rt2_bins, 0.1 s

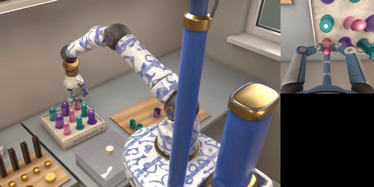R 650 24 873, 0 -3 -100, 56 83 -3, 20, tips 0 -19 146, 14 8 145, -16 9 145. Base. Camera -419 674 1750, 58 -59 -56, -70 -71 2

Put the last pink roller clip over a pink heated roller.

0 128 128 125 128 128 128 247 128 129 127 127 127 127 129 127 127 128 128 128
